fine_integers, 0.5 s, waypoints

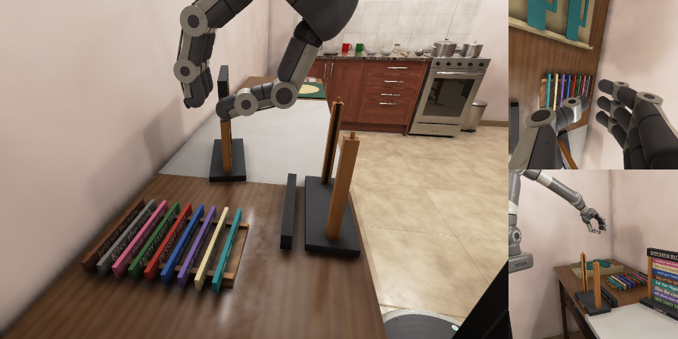R 656 -161 392, 62 -17 -77, 73 -24 64, 12, tips 0 -18 176, 30 16 178, 0 16 178, -30 16 178. Base. Camera 706 128 463, -26 -82 -51, -95 30 0
65648,-16070,39188,20489,14941,5781,1158,0,-1841,17559,3034,1649,17799,0,1647,17798,-3034,1646,17797,0,0,0

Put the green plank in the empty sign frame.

65705,-16122,39188,20469,14986,5773,1240,0,-1884,17574,3034,1680,17810,0,1680,17810,-3034,1681,17810,11952,-777,-1320
